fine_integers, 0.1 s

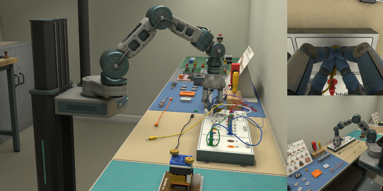R 581 62 70, 0 -1 -100, 70 71 0, 3, tips 0 -11 158, 12 0 157, 0 11 158, -12 0 158. Base. Camera 617 -1551 525, -21 95 -24, 98 22 1
58077,6209,7043,11946,29012,-69,288,0,-1075,15766,1206,0,15748,0,1113,15775,-1204,0,15757,0,0,0

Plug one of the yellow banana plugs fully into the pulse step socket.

58081,6211,7734,11945,29009,-67,3020,0,-2875,15766,2906,0,15748,0,2613,15775,-2904,0,15757,0,0,1
